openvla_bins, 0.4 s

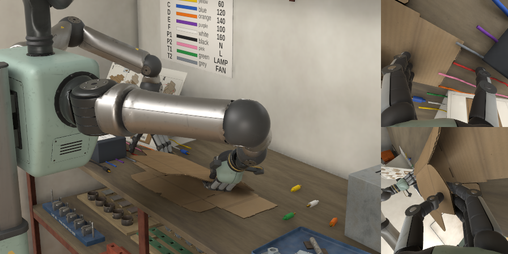R 65 148 1762, -38 38 84, 5 92 -39, 0, tips 0 -10 143, 23 6 145, 0 5 146, -23 5 146. L -142 92 2130, -5 94 33, -85 -21 49, 126, tips 0 75 145, 23 -73 147, 0 -74 147, -23 -74 147. Base. Camera 1591, -1 -96 -30

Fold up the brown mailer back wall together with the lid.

144 101 133 104 123 179 0 128 128 128 128 128 128 128 128 128 128 128 128 128 128 128 128 128 128 235 128 128 128 128 128 128 128 128 128 128 128 128 128 128 128
